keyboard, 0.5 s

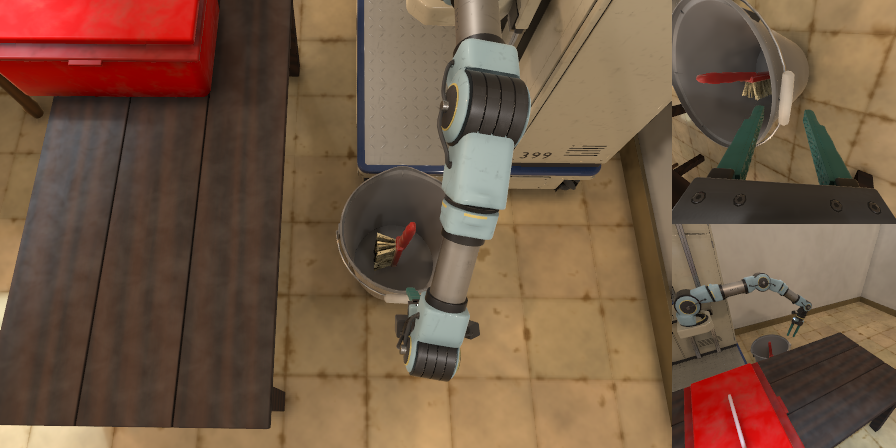R 140 1028 201, 1 88 47, -1 47 -88, 48. Camera 1325, -1 94 34, 100 1 0

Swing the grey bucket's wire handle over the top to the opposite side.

> a1 f47 w32
